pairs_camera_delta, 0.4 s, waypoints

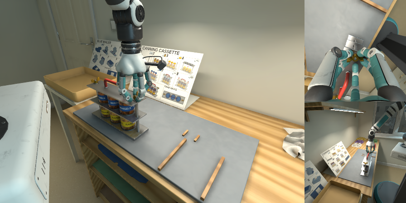R -63 -21 547, 1 88 48, -95 15 -26, 30, tips 0 -22 147, 21 -7 147, 14 19 146, -14 19 146, -21 -7 147. Base. Camera 1252, -1 -88 -48

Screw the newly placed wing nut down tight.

position x=+0 y=+0 z=+0 grip=-14 thumb thumb_x=+0 thumb_y=+5 thumb_z=+0 index index_x=-6 index_y=+2 index_z=-1 middle middle_x=-5 middle_y=-6 middle_z=+0 ring ring_x=+4 ring_y=-6 ring_z=+0 little little_x=+8 little_y=+3 little_z=+0 | base forward=+0 left=+0 turn_left=+0.0
